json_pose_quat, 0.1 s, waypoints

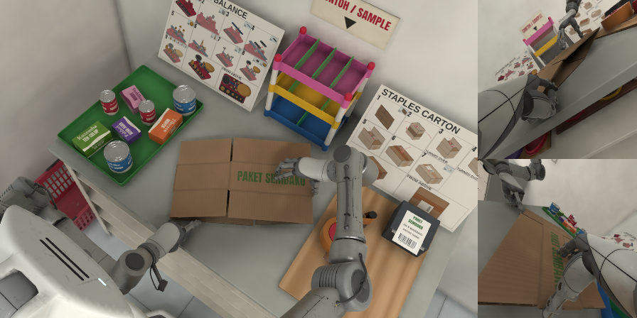R 708 -148 886, -2 19 -98, -11 97 19, 104, tips 8 -15 131, 25 112 135, 7 113 135, -11 113 131. L 403 70 803, 37 -4 -93, -93 7 -37, 0, tips 27 -86 102, 31 -120 130, 5 -44 71, -11 -40 63. Base. Camera 79 -226 2024, 46 21 -86, 50 -86 6
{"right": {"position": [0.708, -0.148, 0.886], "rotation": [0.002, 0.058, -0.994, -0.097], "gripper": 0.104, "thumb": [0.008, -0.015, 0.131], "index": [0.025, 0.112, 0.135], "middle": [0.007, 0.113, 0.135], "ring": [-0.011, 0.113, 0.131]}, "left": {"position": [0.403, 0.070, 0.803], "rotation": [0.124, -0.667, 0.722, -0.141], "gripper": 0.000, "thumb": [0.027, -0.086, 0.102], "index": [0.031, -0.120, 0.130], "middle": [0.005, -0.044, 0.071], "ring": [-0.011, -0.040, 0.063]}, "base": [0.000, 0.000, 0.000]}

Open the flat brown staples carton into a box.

{"right": {"position": [0.702, -0.138, 0.921], "rotation": [0.007, 0.062, -0.993, -0.104], "gripper": 0.097, "thumb": [0.009, -0.005, 0.135]}, "left": {"position": [0.405, 0.071, 0.798], "rotation": [0.117, -0.668, 0.724, -0.128], "thumb": [0.027, -0.085, 0.103], "index": [0.031, -0.115, 0.132], "middle": [0.006, -0.044, 0.070], "ring": [-0.011, -0.041, 0.065]}, "base": [-0.001, 0.001, 0.001]}
